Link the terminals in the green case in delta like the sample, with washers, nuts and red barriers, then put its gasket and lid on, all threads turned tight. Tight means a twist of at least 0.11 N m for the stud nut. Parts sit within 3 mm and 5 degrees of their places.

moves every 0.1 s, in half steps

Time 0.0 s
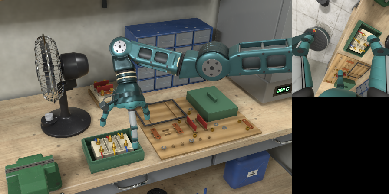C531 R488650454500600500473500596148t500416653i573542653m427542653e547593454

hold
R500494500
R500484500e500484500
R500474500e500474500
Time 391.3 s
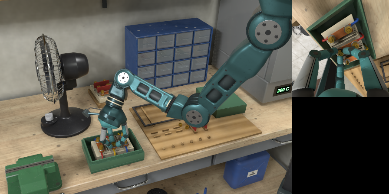C531 R473687478500600501552499585017t500482652i515508652m487508653e542641467

R498498500498424502500t500503499i497498498m504497497
R500498500498470500500t500509496i489494494m511494492
Rt500514493i483490490m518490488
Ri484491491m518490488
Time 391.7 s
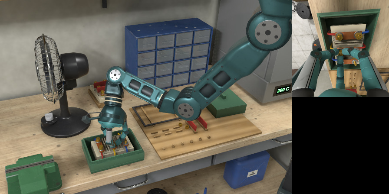C531 R473687478500600499520501598009t500487650i512507650m489506652e537638469

R498498500t500506497i488493493m514492491
Rt500504498i491495495m512493493
hold
R496496499t500505498i489494494m514492492
Rt500507496i487493492m515491490
Rt500509496i485492492m517490489
Rt500508496
Ri486492491
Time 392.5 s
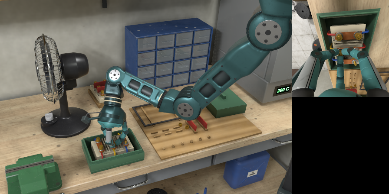C531 R473686478501600500521500598009t500488650i511506650m489507652e536637469

hold
hold
R498498500502526500500i486492491
R498498500502572500500
R498498500502610502500
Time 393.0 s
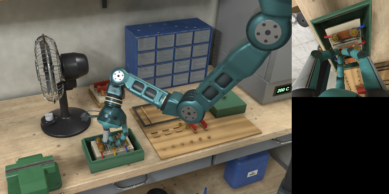C531 R473687478501600500551499586009t500488650i511506650m489507652e540640468

R498498500500624502500
R498498500500626502500t500504498i493496496m509495495
R498498500500626500500t500501500i499500500m500500501
R498496500500572502500t500499500i501500500m499500500
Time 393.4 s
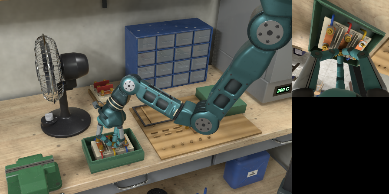C531 R473686478501600500598499517011t500487650i512507651m487507653e549645461

R498498498500478502500t500498500i501501500m499501500
R500500500502406500500
R500502502500378500500
R500502500500374500500t500500502i502501501
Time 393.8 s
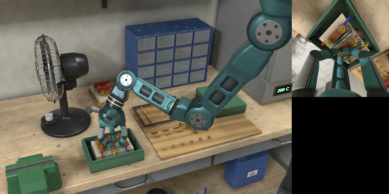C531 R473686478500600500570500571015t500485650i514508651m485508653e546643464

R500500500498374500500
R498498500498400500500t500501502
R500498500498448500500t500503501
R502500500500510498500t500504500
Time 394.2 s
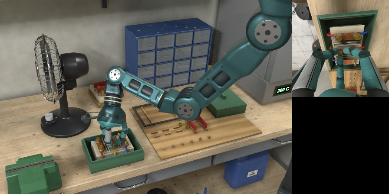C531 R473686478499600500522500598015t500487653i515509652m485509653e537638469

R502502500500572498500t500505500
R502502500500610498500t500503498i497498498m505497497
R502500500500624500500t500507496i491495496m510494495
R502500500500626500500t500503498i496498498m505497498
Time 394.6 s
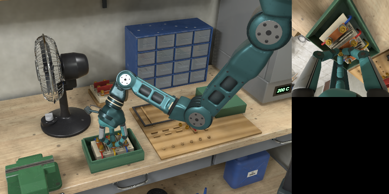C531 R473686478501600500583499556011t500488652i512507650m487508652e545643465

R500500500500626502500t500500501i503502502m498501501
R500500500500572502500t500499501i504503502m497502501
R500500498500478502500t500498500i505503501m497502500
R500500500500406500500t500497500i504502500m497502500
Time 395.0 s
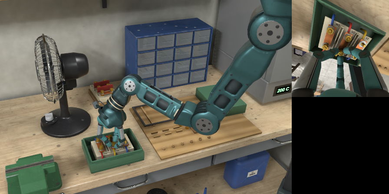C531 R473686478500600500594500535018t500486653i516509652m484509653e550645461

R498500502500378500500t500497500i504502500m497502500
R498500502500374500500t500507499i497498501m505497500
R498500500500374500500t500507499i497498501m505497500
R500498498498400500500t500502499i496498500m505497499
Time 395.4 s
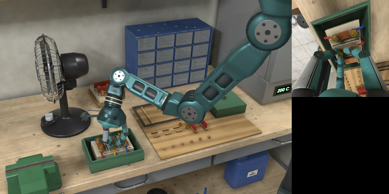C531 R473686478500600501533500594015t500488654i516509653m485509654e540640468

R502498500498448500500i495497500m501499499
R502500502500512500500i495497500
R500500502500572500500i495497499
R502500502500610500500i494497499
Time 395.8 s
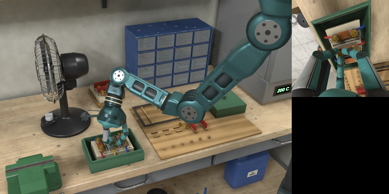C531 R473686478500600500551500586013t500486653i511506653m485509653e540640468

R502500500500624500500t500505498i495497498m505497498
R500500498500626500500t500503499i498499499m503498499
R500500498500626500500t500501500i501500500m499500500
R500500498502572502500t500498500i501501500m498501500
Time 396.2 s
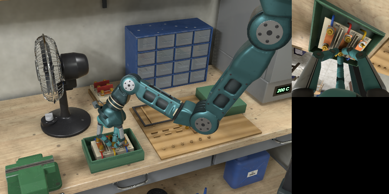C531 R473686478500600499598500518013t500486653i512507654m485509653e549645461

R500500498502478502500t500498500i502501500m498501500
R500500498502406500500t500497500i502501499m497501500
R498500500500378500500t500497500i502501499m497502500
R498500502500374500500t500506500i498499499m505497500
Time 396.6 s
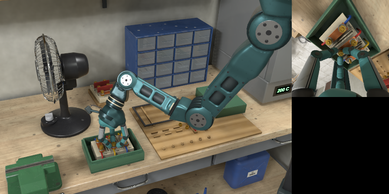C531 R473686478500600500570500572019t500483653i514508653m482510653e546643464

R498500502500374500500t500506499i499499499m505497499
R498498500498402500500t500507499m505497499
R500498500498448500500t500505498i496498499m504497498
R500500502500512500500t500509495i489494494m512493493
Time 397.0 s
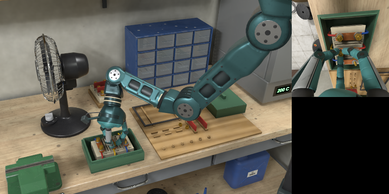C531 R473686478500600500521500598011t500488653i512507652m485509653e537638469

R501500504502572500500t500514492i483490490m519489488
R502500502500612498500t500511494i488493493m515491491
R502498502500624500500
R502498500500626500500t500506497i494497497m508496496
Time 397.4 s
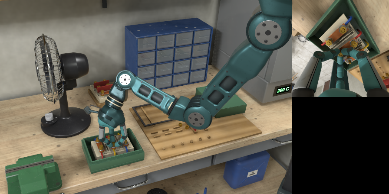C531 R473686478501600500582499557009t500489652i510506651m486508652e545643465

R502498498502626500500t500499500i499500500m500500501
R502498498502574502500i501500500m499501500
R502498498500480502500t500499500i501501500m499501500
R500500498500408500500t500498499i501501499m498501499
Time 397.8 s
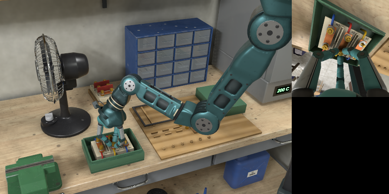C531 R473686478501600500593500535014t500486653i513508652m485509653e550645461

R498500500500380500500t500498499i501501499m497502499
R498500502500374502500t500501500i501500500m504498500
R498500502500374502500t500499501i501501501m503498501
R498500500498402500500t500499500
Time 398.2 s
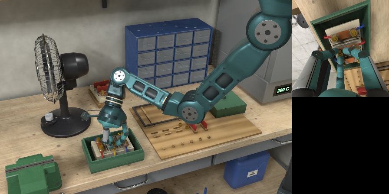C531 R473686478500600500533500594016t500485653i515508652m486508653e540640468

R500498500498448500500t500504498i497498498m503498497
R500500500500512500500t500510495i489494494m510494493
R500500502502572500500t500514493i483490490m517490489
R500498500500584500500t500509496i491495495m512493493
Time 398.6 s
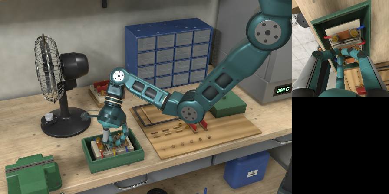C531 R473686478500600500550500587009t500488651i510506650m487507651e540640468

R500498500500550500500t500509496i491495495m512493493
R500498500500516500500t500510495i489494494m514492492
Rt500509495i490495494m512493493
Rt500508496i491495495m511493494
